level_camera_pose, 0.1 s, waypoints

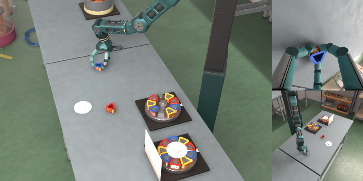R -192 1273 1680, -14 89 -43, -56 -43 -71, 36, tips 0 -14 153, 13 7 152, -43 25 154. Base. Camera 1296, 0 66 75, 100 0 0
R452818670486589457444457429036t500500500i500500500m500500500 B500500500

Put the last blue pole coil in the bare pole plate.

R452818670486589457445457428021t500503499i496498498m518489497
